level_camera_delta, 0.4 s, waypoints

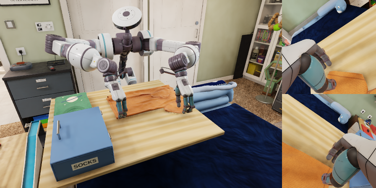R -121 510 778, 0 100 0, 36 -1 -93, 44, tips 22 25 153, 30 90 154, 6 90 155. L 215 513 817, -1 100 1, -36 -1 93, 44, tips 21 -26 153, 30 -90 154, 6 -90 154. Base. Camera 1407, -1 46 89, 100 2 0

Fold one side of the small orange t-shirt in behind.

R497510498499500501499t500500500i500500500m500500500 L501509498499500500499t500500500i500500500m500500500 B500500500
